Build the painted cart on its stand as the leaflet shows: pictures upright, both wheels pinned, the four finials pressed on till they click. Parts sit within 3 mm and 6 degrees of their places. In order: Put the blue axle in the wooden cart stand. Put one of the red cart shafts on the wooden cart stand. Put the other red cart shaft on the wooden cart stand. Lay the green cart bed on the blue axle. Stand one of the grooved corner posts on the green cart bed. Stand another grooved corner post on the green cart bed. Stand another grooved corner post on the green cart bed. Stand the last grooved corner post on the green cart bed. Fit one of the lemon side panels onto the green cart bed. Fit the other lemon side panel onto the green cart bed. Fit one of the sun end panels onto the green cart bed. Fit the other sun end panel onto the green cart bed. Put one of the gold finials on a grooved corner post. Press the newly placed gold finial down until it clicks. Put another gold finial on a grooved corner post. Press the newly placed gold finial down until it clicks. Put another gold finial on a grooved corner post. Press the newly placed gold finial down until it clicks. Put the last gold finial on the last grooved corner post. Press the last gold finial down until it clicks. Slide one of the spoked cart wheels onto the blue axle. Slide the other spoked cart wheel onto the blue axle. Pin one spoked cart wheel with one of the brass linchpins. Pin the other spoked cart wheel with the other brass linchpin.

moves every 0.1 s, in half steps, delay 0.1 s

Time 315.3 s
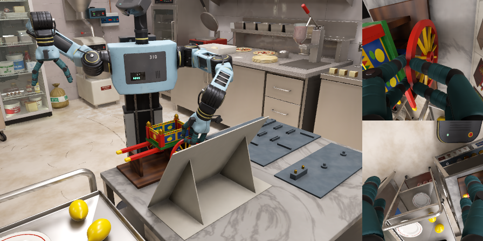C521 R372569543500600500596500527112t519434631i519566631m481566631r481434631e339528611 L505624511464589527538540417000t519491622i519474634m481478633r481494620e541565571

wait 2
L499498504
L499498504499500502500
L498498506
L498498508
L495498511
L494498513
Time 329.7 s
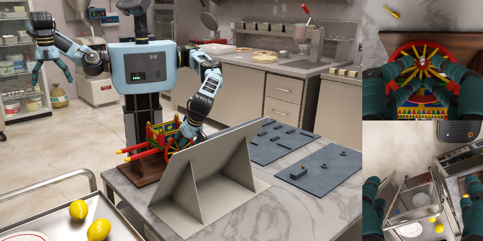C521 R372569543500600500596500527112t519434631i519566631m481566631r481434631e339528611 L500628513473588539418500443022t519519631i519481631m481491631r481509631e530570567

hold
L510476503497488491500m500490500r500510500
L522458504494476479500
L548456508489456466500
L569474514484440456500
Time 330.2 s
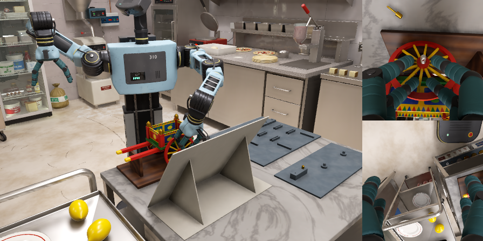C521 R372569543500600500596500527112t519434631i519566631m481566631r481434631e339528611 L502625513476591535423504437022t519519631i519481631m481483631r481517631e535566568

L580504518479426452500
L578534519475420451500
L567560520470416454500
L553578518468418459500
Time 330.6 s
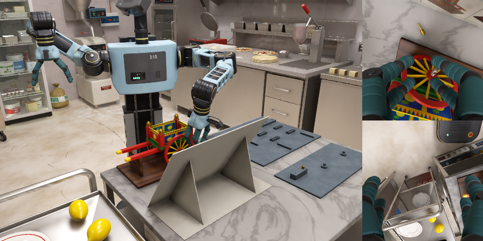C521 R372568543500600500596500527112t519434631i519566631m481566631r481434631e339528611 L514626514491598518454512412022t519519631i519481631m481481631r481519631e549562576

L535584515470430468500
L520582510475444478500
L508562507483464487500
hold
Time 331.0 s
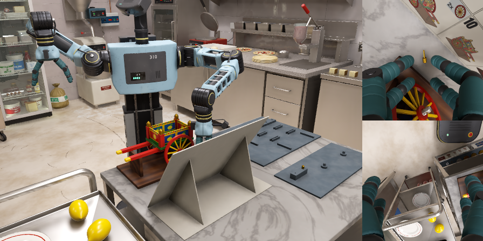C521 R372569543500600500596500527112t519434631i519566631m481566631r481434631e339528611 L520639516505600502491502400022t519519631i519481631m481481631r481519631e554564579

hold
hold
hold
hold
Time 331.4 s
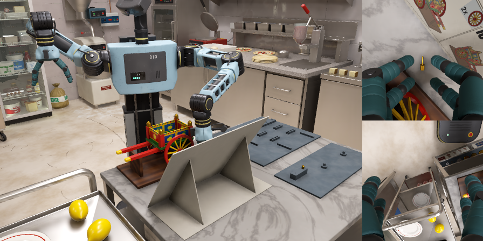C521 R372569543500600500596500527112t519434631i519566631m481566631r481434631e339528611 L520642516507600499496500400022t519519631i519481631m481481631r481519631e554564579

hold
hold
L501498502
L503498503
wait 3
L498524501500506500500
L496548501500510500500
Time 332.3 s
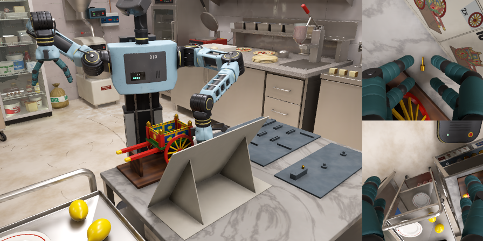C521 R372569543500600500596500527112t519434631i519566631m481566631r481434631e339528611 L520642516507600499496500400022t519519631i519481631m481481631r481519631e554564579

L496564501
L498566501
L499554502
L501540504
